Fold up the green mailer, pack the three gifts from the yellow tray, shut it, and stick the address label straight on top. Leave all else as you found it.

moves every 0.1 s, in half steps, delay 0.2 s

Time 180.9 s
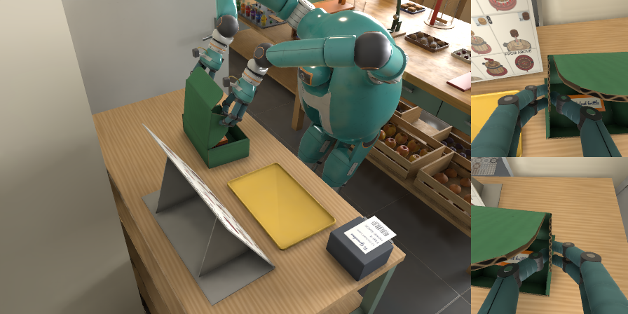C541 R469684546453583470445499584000t500494644i512509646m488508646e496613635 L494685501449583477460501592000t500507645i512491646m488493646e584613475

R526534508483502531500 L522532517484498532500
R524538509485498530500 L518536515483502531500
R520538507485496530500 L516536511482504529500
R516534507487496526500 L514532508485504525500
R510528506491498519500e490530471 L510526506489502520500
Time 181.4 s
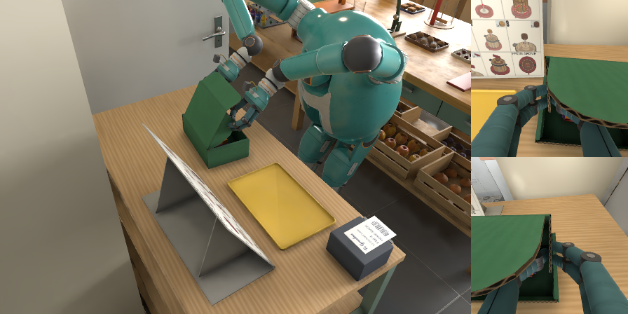C541 R477691549431561462452500588000t500494644i512509646m488508646e495615630 L500693505430561462453500588000t500507645i512491646m488493646e579616477

R505520504494498513500 L506516503492500514500
R502512503496498509500 L503508501495500508500
L500502500
hold
hold
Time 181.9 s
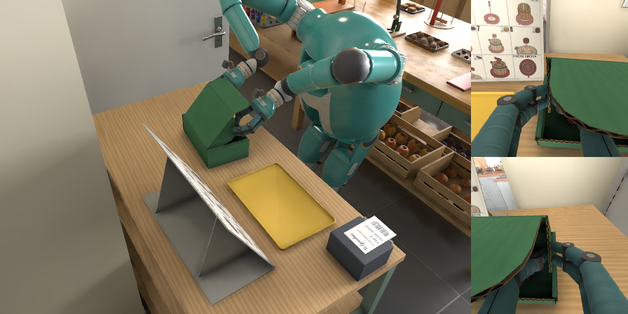C541 R479696551423548457451500587000t500493644i512508646m488509646e492622625 L503697506422548459454500589000t500507645i512491646m488493646e574624476

hold
Lt500494497i500507497m500505498
Lt500501500i500501500m500501500
Lt500502500i500499500m500498500
Lt500503500i500497500m500497500
Lt500503500i500496500m500496500
Lt500508500i500492500m500491500
Lt500516500i500481500m500482499
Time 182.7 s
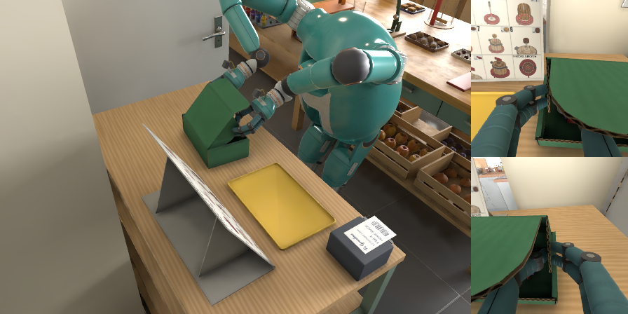C541 R479696551423548457451500587000t500493644i512508646m488509646e492622625 L503697506422548459454501589002t500509645i512489646m488491647e574624476

Lt500523500i500472499m500474498
Lt500521500i500480500m500474498
Li500490500m500487500
Lt500506500m500497501
hold
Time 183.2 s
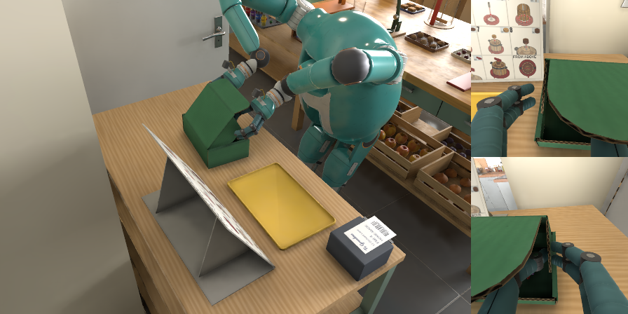C541 R479696551423548457451500587000t500493644i512508646m488509646e492622625 L503697506422548459454501589048t500531645i512465646m488467646e574624476

hold
hold
Lm500501500
hold
L509494504497506495500e508484502
L525484511492518486500e528462497
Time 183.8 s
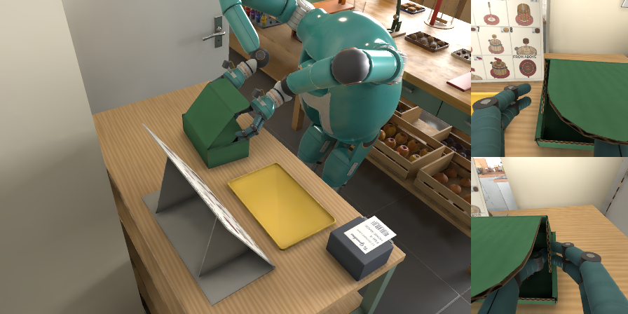C541 R479696551423548457451500587000t500493644i512508646m488509646e492622625 L503697506422548459454501589056t500537645i512463646m488464647e574624476

L534472510489528477500
L539460503486536469500
L536452495483542463500
L530448487482544462500
L523448484483542463500e593436508
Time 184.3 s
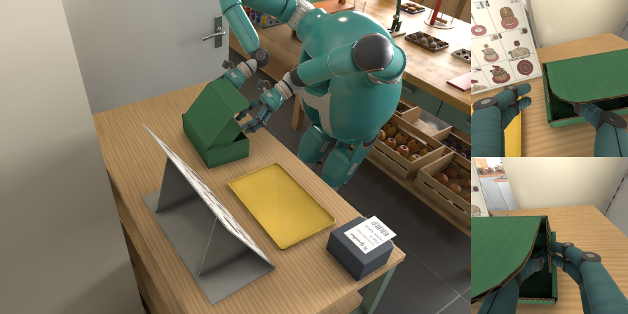C541 R479696551423548457451500587000t500493645i512508646m488509646e492622625 L510691508425559472477516596056t500537645i512463646m488464647e585613474

L520452486484540465500
L513454490484540465500
L505460497485538467500e527484507
L498462504485538467500e503512489
L488468512483542463500e472522488
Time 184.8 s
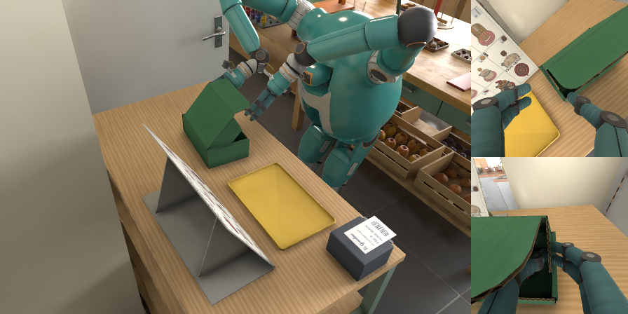C541 R479696551423548457451500587000t500493645i512508646m488509646e492622625 L516677505439578489522530593056t500537645i512463646m488464647e607597476

L477468525482544462500e449506509
L463476540482546462500
L449480551482546462500
L440486556483544463500
L441492558484542465500
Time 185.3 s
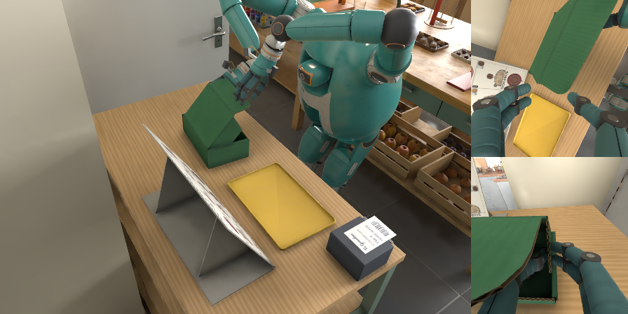C541 R479696551423548457451500587000t500493645i512508646m488509646e492622625 L510669511464593495565529570056t500537645i512463646m488464647e598599478

L459518540488530475500
L479542519493516488500
Rt500513493i500488495m500492497 L493536504498506497500
hold
hold
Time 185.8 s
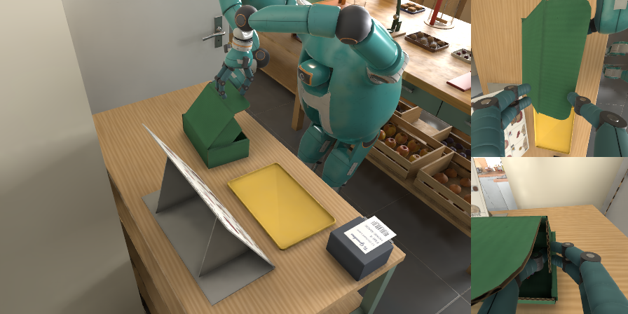C541 R479696551423548457451500587000t500493645i512508646m488508646e492622625 L500673522485599492587517547056t500537645i512463646m488464647e574603492

hold
hold
hold
L497502499
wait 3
Rt500507497i500493498m500495499 L501508495500504500500
Rt500501500i500499500m500499500 L504514491500508500500t500501500e503502494
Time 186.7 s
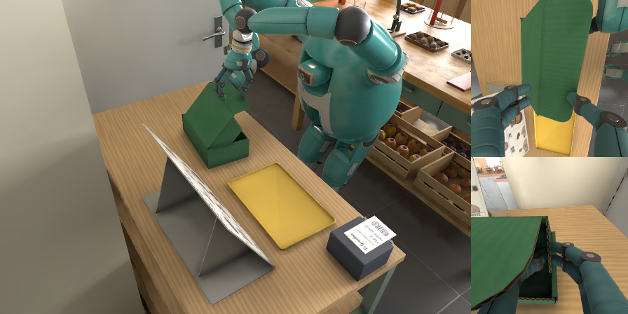C541 R479696551423548457451500587000t500493644i512508646m488509646e492622625 L499674522485599492587517547056t500537645i512463646m488464647e574604492

Rt500499500i500501500m500501500 L504514491500506500500e504500495
Rt500497500i500503500m500503500 L502510496t500501501
Rt500496499i500504499m500504499 L500508500
R501498502499500498500t500492500i500507500m500508500 L499504498
R515490510499500494500t500487500i500511500m500511500
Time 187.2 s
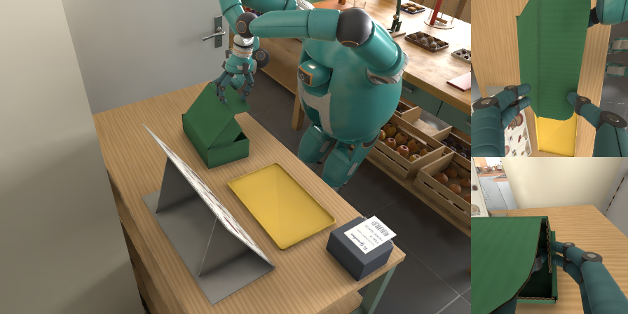C541 R479696551423548457451499587002t500491645i512510646m488510647e492622625 L500676521484599493588517543056t500537646i512463646m488464647e574604491

R528480523500496488500t500489501
R517476548500492477500
R492480570498490464500e517472652
R466490564497486455500e531486667 Lt500500499
R446500543497482451500e536494637
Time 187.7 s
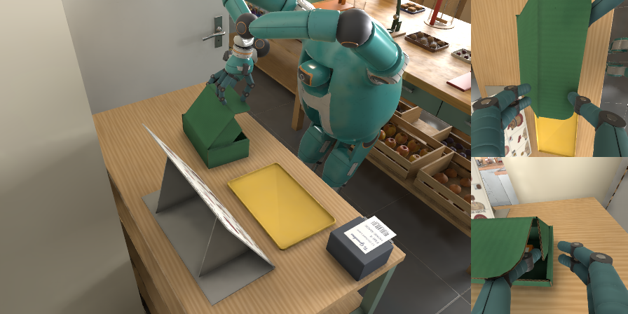C541 R482692558432557454448507585027t500477646i512521646m488521646e493619636 L500677520484599493588517543057t500538646i512463646m488464647e574604491

R447504508495484456500e523496567
R455504478493486465500e509488504
R461510465496488470500e496488474
R461508465497490472500e487504470
R464508466495490473500e480524477
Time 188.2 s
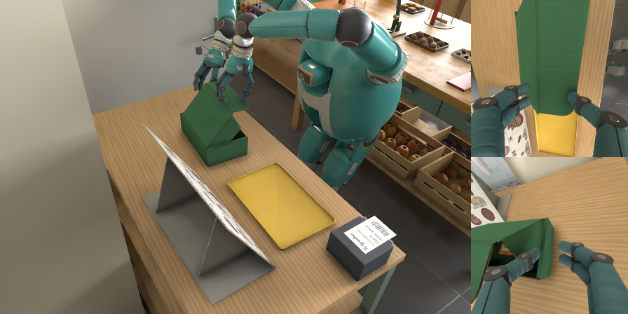C541 R471693562465575444444531577028t500477646i512522646m488522646e499615661 L500677520485599493588517543057t500537645i512463646m488464647e574604491

R464512466495488473500e469548479
R465510465498488473500e467562480 Le501502497
R466508462497488472500 Lt500500501
R460508456495486468500
R455520455495486464500
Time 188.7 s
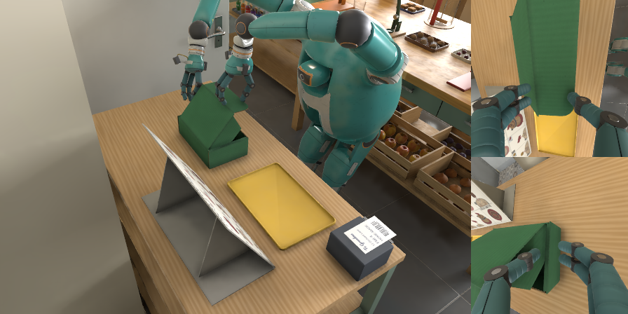C541 R460694552490579439447547570027t500477646i512522646m488522646e493624654 L500676520484598493588517543056t500537645i512463646m488464647e574605490

R456512452493486465500t500499500
R466512457494490471500t500498500 Lt500501500
R473516462496492477500 Lt500501500
R474516464498492480500t500499500 Lt500501500
R485524462499494482500
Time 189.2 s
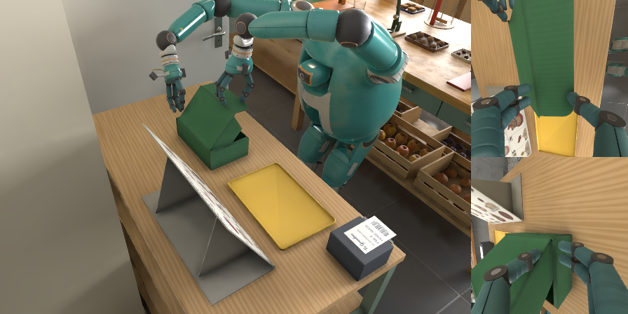C541 R451698541521575437456565562028t500477645i512522646m488522646e486643637 L500677520485599493588517543056t500536646i512463646m488464647e574604490

R504536460499498487500
R517546462499500491500 Lt500501500
R526548461501500495500
R525542464502500496500
R522540471m500499500
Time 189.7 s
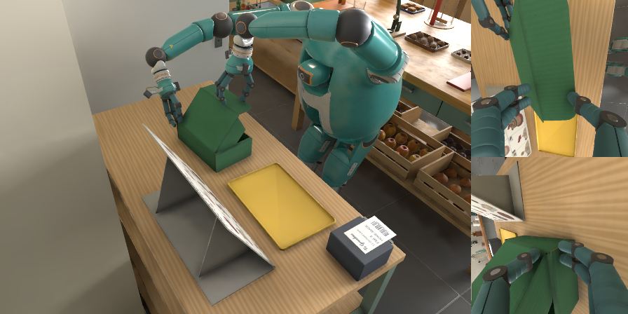C541 R451707531533570437462571559030t500476645i512522646m488523647e488656616 L500677520485599493588517543057t500537646i512463646m488464647e574604490

R516530479t500507498i500497499m500496499
R507512491500502500500
Rm500496499
hold
Lt500499499
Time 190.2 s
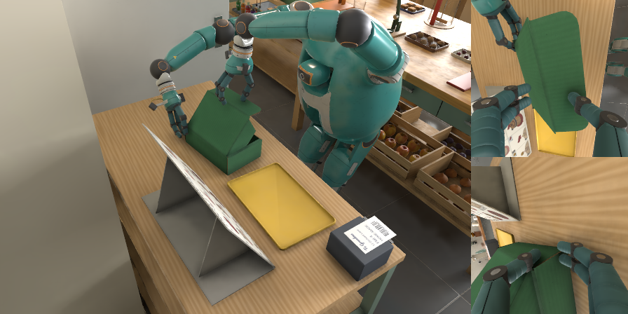C541 R455713525534570438464571560025t500478644i512520645m488522646e489660611 L500677520485599493588517543057t500538646i512463646m488464647e574604490

R516500472492486514500 L513510495500486500500
R544498421478460538500 L537524480500460500500
R554498410478454541500 L539534475500456500500t500499500
R534500447490474522500 L517542481501476502500e501502497
R511500484t500501500i500498500m500496499 L495542487495494508500
Ri500499501m500497500 L488536491486500515500t500498501
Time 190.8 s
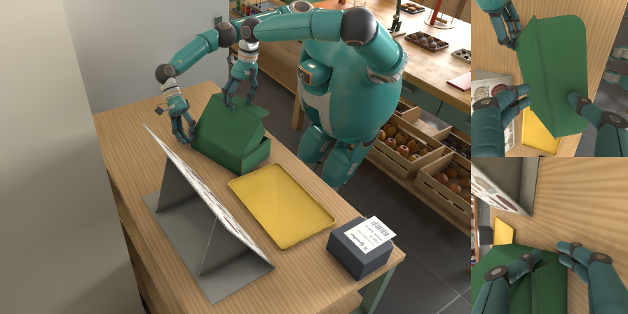C541 R462713514533571438439567543023t500481644i512519645m488522646e492661604 L506681518487599490577517561057t500538645i512463646m488464647e577603489

Rt500499501i500501501m500499500 L482528490488502514500t500496501
R504500500 L479530484499502503500
R507502500501500497500t500497501i500502500 L479532484502500496500t500494500
Rm500500501 L486530492498500501500t500493500
R505502501t500497501 L497530502491500512500
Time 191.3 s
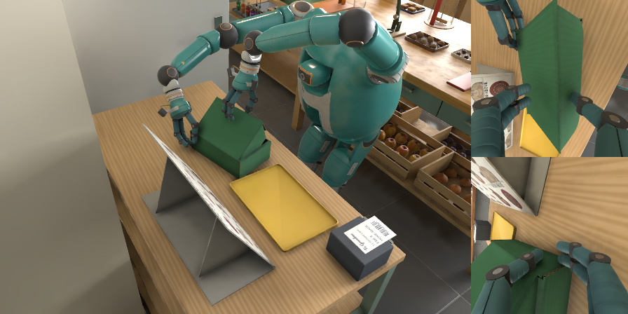C541 R463713512533571438436565540021t500482644i512519646m488521646e492661604 L504689514481597485574524562060t500541646i512463646m488464647e575605489

Rt500497501i500501500 L506530506483500522500t500493499
R504502500 L511530510481502523500e498474532
Rt500496501i500502501m500501500 L511528510484502521500
Rt500496501 L511524510493500509500
Rt500496501 L507514508504500495500i500502500
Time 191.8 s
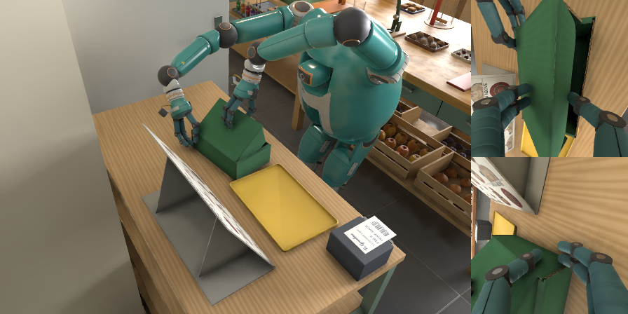C541 R464713512534571438437566541023t500480645i512520646m488521647e492661604 L504697515472593476571537560055t500536645i512463646m488463647e573603493

Rt500496501 Lt500498500m500503500
Lt500497500i500501501m500501500
Rt500497501 Lt500495500i500503500m500503500
R500500500500500500500 L500500500500500500500t500493499i500505500m500505500
hold
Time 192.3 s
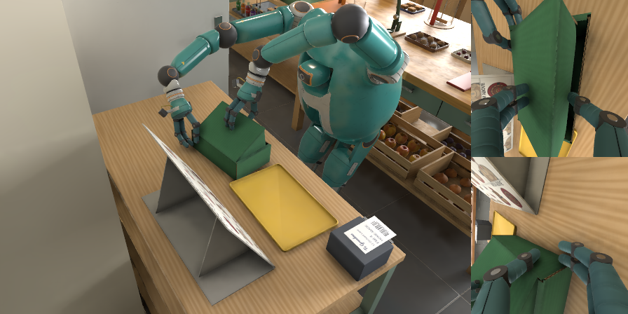C541 R464713512534571438437566540028t500477645i512522647m488522647e492661604 L506700516470592475570539560059t500536645i512460646m488461647e573603494

Lt500494499
hold
hold
R501498502t500500499 L501506502505500492500
R501496502501500502500 L505510504508502486500
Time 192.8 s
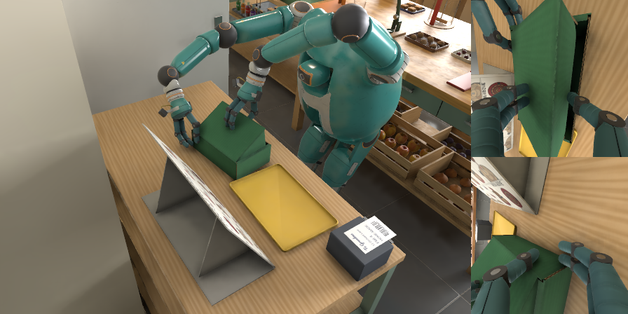C541 R464713512534571438437566541029t500475646i512522647m488522647e492661604 L506699516469592475570539560057t500535645i512461647m488461647e573603494

R501496502t500501500 L509516507516502479500
L510516508522500473500
R500500500 L509516507526500469500t500497500i500504500m500504500
Rt500501500 L506518503526500469500i500504500
L505520504524500470500
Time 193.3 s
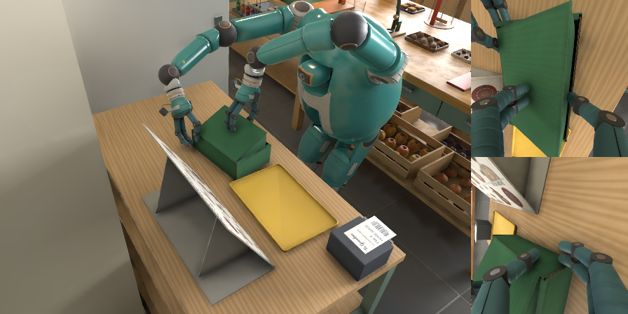C541 R464712513534571438436565541029t500476646i512522647m488522647e491660605 L507701517482597485574524563057t500535645i512460647m488460647e572607490

L504518502522500473500t500497499
L503514501514502485500t500501500i500504500
L503510501t500505500m500502500
L501508502501500497500
Lm500502500
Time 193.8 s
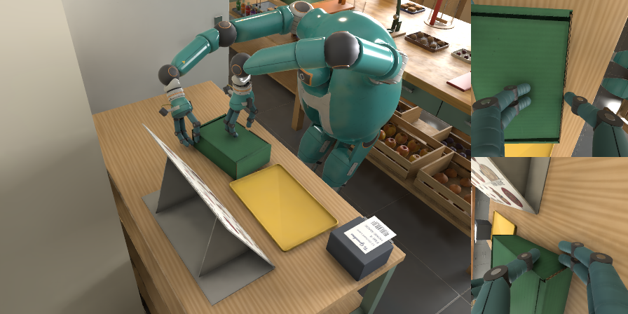C541 R464712513534571438436566541028t500477646i512522647m488522647e491660605 L508705518503600503577496564052t500532645i512463647m488463647e568617485

Li500502500
L500500500500500500500
L500500500
hold
hold
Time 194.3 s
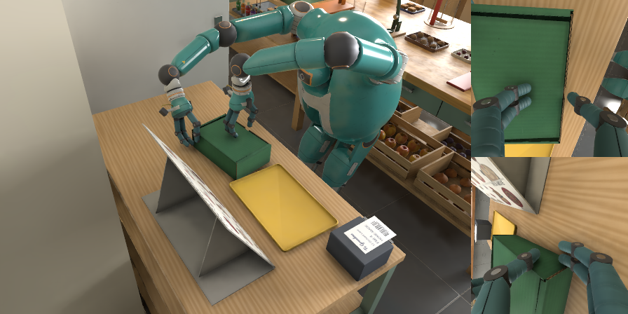C541 R464712513534571438436566541028t500477646i512522647m488522647e491660605 L508705518503600503576496564056t500537645i512464646m488464646e568617486

Li500499500m500499500
R500500500
L501502502
L503506501502500499500
L503506501
L503506501501500497500
hold
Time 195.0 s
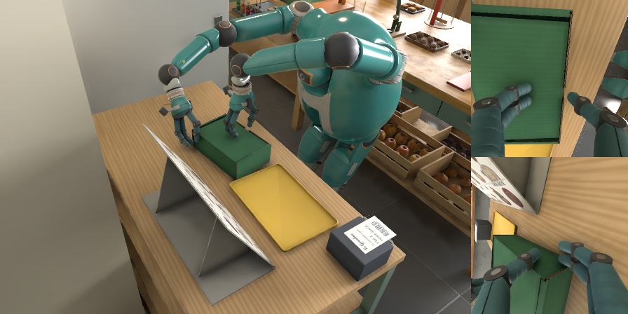C541 R464712513534571438436565541028t500477646i512522647m488522647e491660605 L508705518503600503576496564056t500537645i512464646m488464646e568618485

hold
R490494499498500504500t500501500i500499500m500499500 L503494501t500494500i500506500m500506500
R479486500495500508500 L503480501t500488500i500512500m500512500
R471468514497500506500 L500456500t500488500i500512500m500512500
R471452526503500505500 L500440500t500490500i500511500m500511500
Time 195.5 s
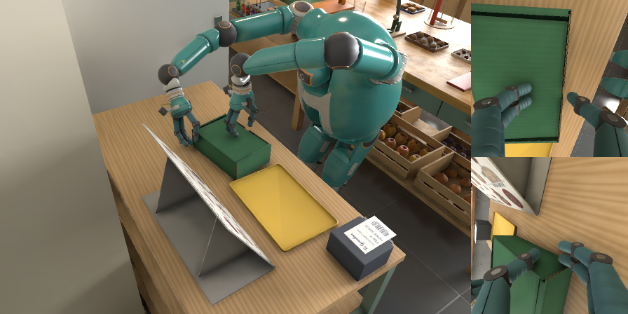C541 R463711512533571438435565540027t500477646i512522647m488522647e491660605 L508704518504600503576495564052t500535645i512466646m488466646e568618486

R485430523513502506500 L501432502t500493498i500505499m500505499
R508418514524506509500 L502438499t500497500i500502500m500502500e516470507
R538426517530508512500 L502462499t500494498i500504499m500504499
R559446530530506512500 Lt500485495i500511497m500512497
R559466533525506511500 Lt500498500i500501500m500502500
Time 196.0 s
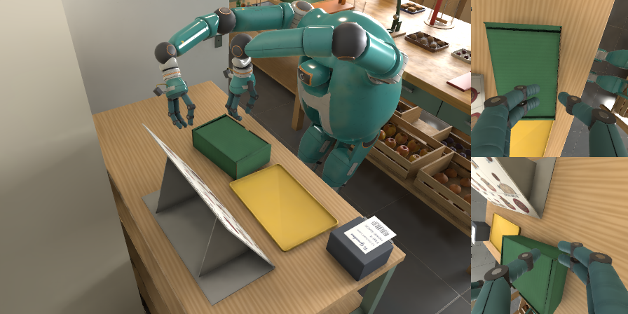C541 R460695517526580445432555548026t500478646i512521647m488521647e490648608 L508688518504600503576495564028t500522645i512477646m488477646e572611486

R547476525518504508500 L498500501t500493498i500506499m500506499
R527488514511502503500 Lt500509503i500496502m500495502
R510496506
Lt500508503
hold
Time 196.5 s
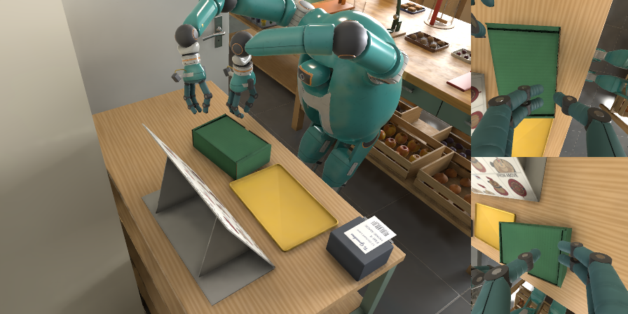C541 R472688524518589459431541560026t500478646i512521647m488521647e491631616 L509688518504600503576495564017t500516643i512482645m488482645e572611487

hold
hold
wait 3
B499501502
B497506507
B493512514
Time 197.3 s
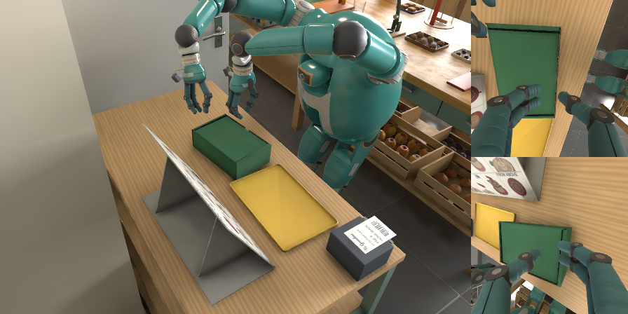C541 R472688524518589459431541559026t500478646i512521647m488521647e491631616 L508688518504600503576495564026t500522646i512480646m488479646e572611487

B490518522
B486524529
B484528534
B482531538
B480533540
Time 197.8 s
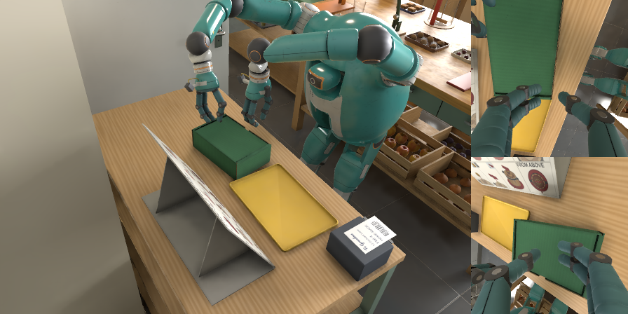C541 R486688509521589460427541554026t500478646i512521647m488521647e497631604 L523688506504600504571495570026t500522646i512480646m488479646e586611480

B479534541
B480534541
L501500502 B481532540
B483529537
B485526533
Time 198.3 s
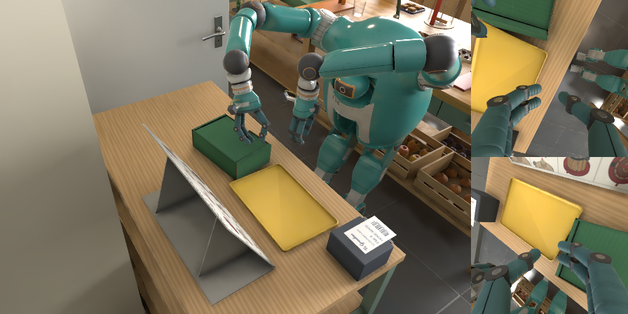C541 R519688482527589464419541542026t500478646i512521647m488521647e515631578 L556688484503600504560495580026t500522646i512480646m488479646e621611469

B487522526
B490516519
B494510512
B498504506
hold
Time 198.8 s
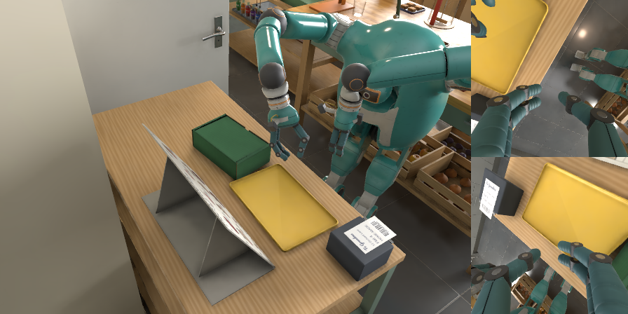C541 R544688466530590467415541534026t500478646i512521647m488521647e530631560 L580688473503600505551495586026t500522646i512480646m488479646e648611464

hold
hold
hold
hold
hold
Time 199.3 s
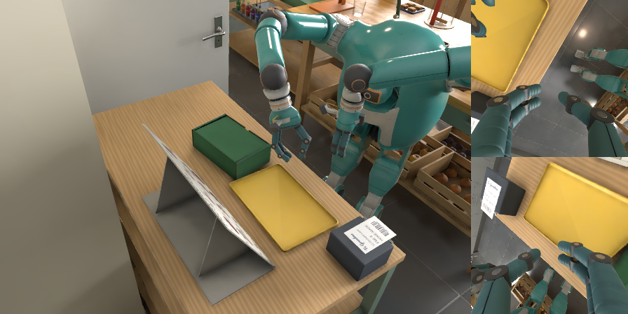C541 R544688466531589467415541533026t500478646i512521647m488521647e531631559 L580688473503600505551495586026t500522646i512480646m488479646e650611463

hold
R497476502510510506500t500505500i500494500m500494500 L512492481494504506500
R489454509519520512500 L526486461488508512500
R467456531519520512500t500506500i500494500m500494500 L540478442482512517500
R439480554517516509500t500503499i500497499m500497499 L547476430480514521500
R419492568513514506500t500510496i500492497m500492497 L547476426476516523500e601488482
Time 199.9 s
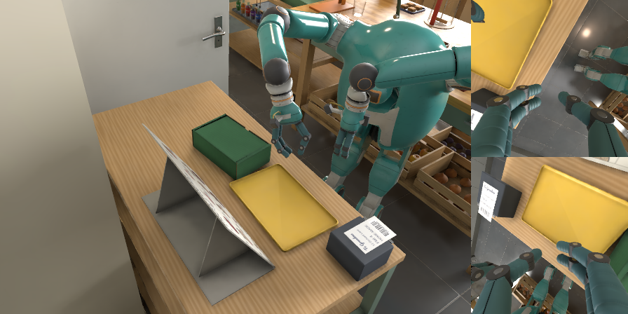C541 R543683467525593471416535542020t500481646i512518647m488517647e534626557 L582686468499600500553501585026t500522646i512480646m488479646e656609462

R419496571510512506500t500502500i500499500m500499500 L548482423475518524500e601494487
R422500569509510507500t500500501 L549496422473520525500
R423498566509508507500 L551514421471520526500
R421500567510510506500e484496540 L549534425471520529500
R419500568510510506500e488492535 L546544429469520530500
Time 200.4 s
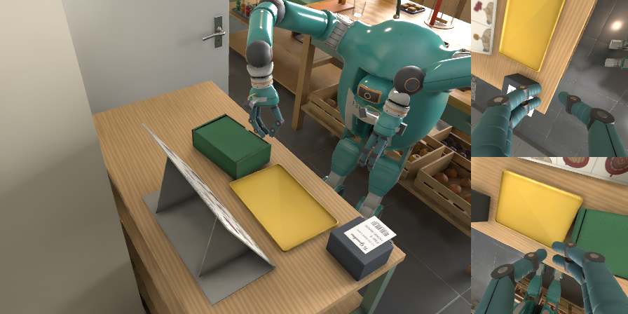C541 R523680484515597479421524556009t500487645i512513646m488512646e529623569 L595682448475595480563531572026t500522646i512480646m488479646e682608457

R422498569510510506500 L544548432469522530500
R422500569510510506500 L542550434471522529500
R423500566510510506500 L536542442473518525500
R421500567510510506500 L529532455479512519500
R421500567510508506500 L516516476487508510500
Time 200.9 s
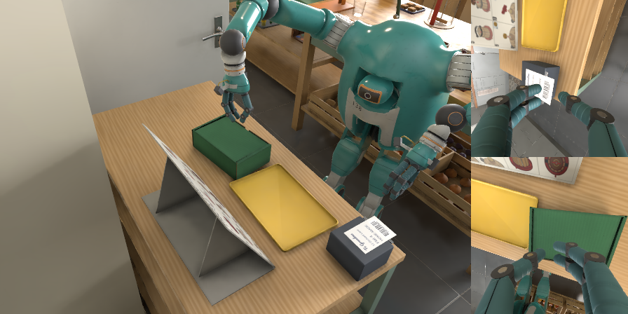C541 R501680503509599487425515565011t500485646i512514647m488514647e525622579 L607693429446576464561565546026t500522646i512480646m488479646e708622455

R422500569510508506500
R422500569510510506500
R425500565509510507500
R435500555508508505500e499506494
R451500543506506503500e501504490
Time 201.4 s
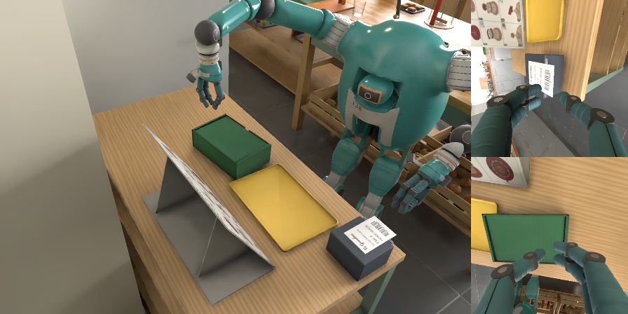C541 R480680522503600496431505572011t500485646i512514647m488514647e522625584 L610697423437567461557574535026t500522646i512480646m488479646e715627455

R473498521504504502500e500506493
hold
hold
R500498500
hold
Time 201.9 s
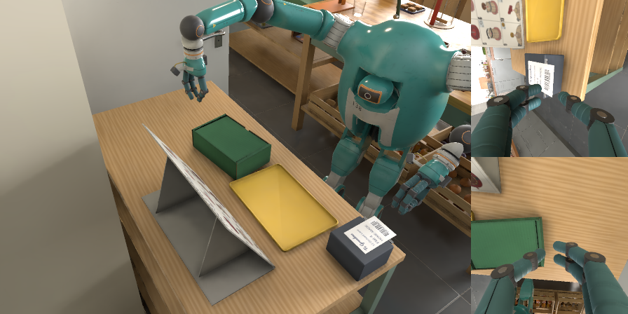C541 R469680531501600500435500576011t500485646i512514647m488514647e522627582 L610697423437567461557574535026t500522646i512480646m488479646e715628455

hold
L497514499498500504500
L496530500495498508500
L493542500494498513500
L487542498490500515500
